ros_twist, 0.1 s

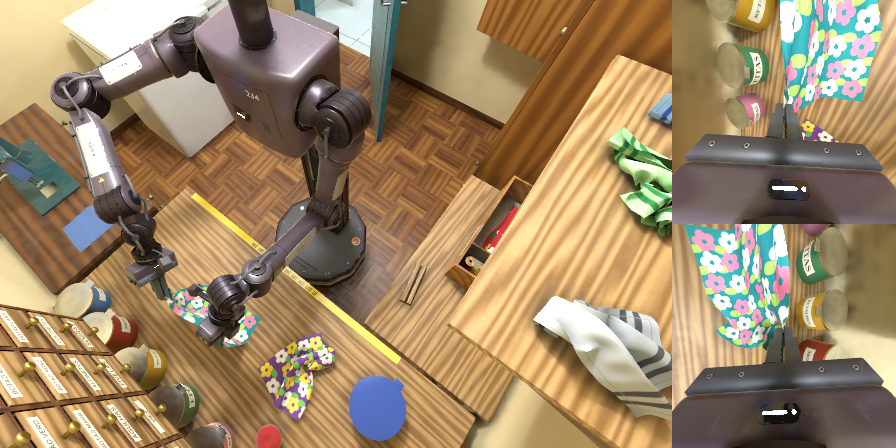R 612 -26 1020, 50 32 -80, 85 0 53, 3. L 611 188 1019, 53 -6 -85, -85 0 -53, 3. Base. Camera 471 504 1879, -32 -26 -91, -57 82 -4

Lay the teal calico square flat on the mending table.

right_twist: {linear: {x: 0.086, y: 0.000, z: -0.077}, angular: {x: -0.02, y: 0.07, z: 0.00}}
right_gripper: {position: 0.004}
left_twist: {linear: {x: 0.091, y: 0.000, z: -0.078}, angular: {x: -0.02, y: 0.07, z: 0.00}}
left_gripper: {position: 0.003}
cmd_vel: {linear: {x: 0.000, y: 0.000}, angular: {z: 0.00}}
